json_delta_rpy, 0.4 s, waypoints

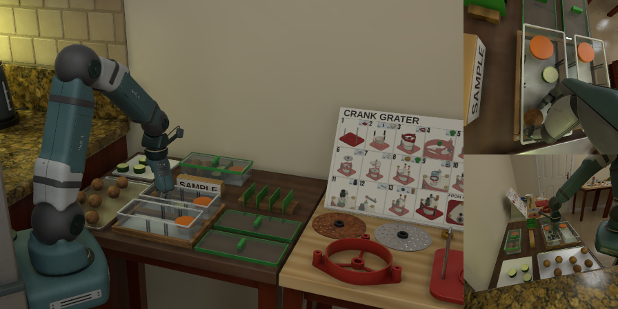R 400 271 40, 1 60 -80, -2 -80 -60, 25, tips 15 19 124, 15 73 125, 6 44 73. Base. Camera -136 -1217 797, 43 82 -38, 89 -46 -1

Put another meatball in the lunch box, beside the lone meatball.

{"arm": {"position": {"x": 0.0, "y": 0.0, "z": 40.0}, "rotation": {"roll": -0.2, "pitch": 0.1, "yaw": 0.3}, "grip": 0.28, "thumb": {"thumb_x": 0.1, "thumb_y": 0.1, "thumb_z": 0.0}, "index": {"index_x": -0.7, "index_y": 2.1, "index_z": 0.1}, "middle": {"middle_x": 0.0, "middle_y": 0.1, "middle_z": 0.5}}, "base": {"forward": 0.2, "left": 0.0, "turn_left": 0.0}}
